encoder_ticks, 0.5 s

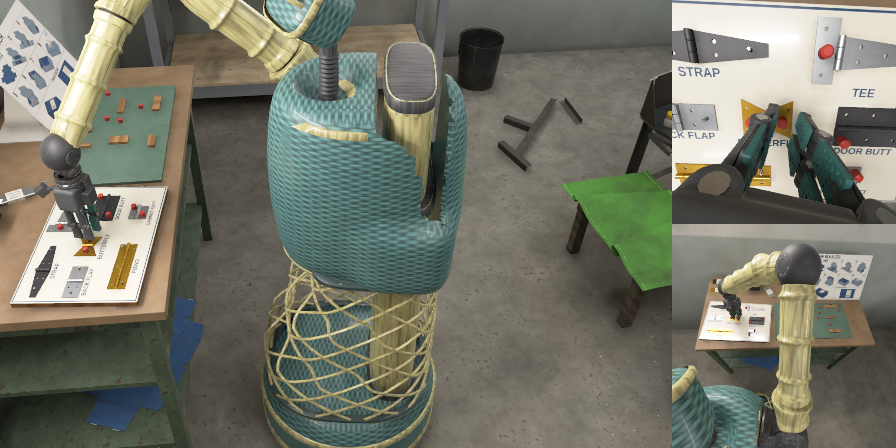R joints 136 -1 41 104 -38 -47 72, 645 124 59, -1 -1 -100, -19 -98 1, 23. Torso joints 500. Base. Camera -41 1354 1208, 4 -74 -67, -100 -5 0
3596,2033,2517,3233,1616,1517,2868,23,500,0,0,2048

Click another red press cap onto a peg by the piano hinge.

3623,2147,2465,3289,1576,1508,2809,24,500,0,0,2048
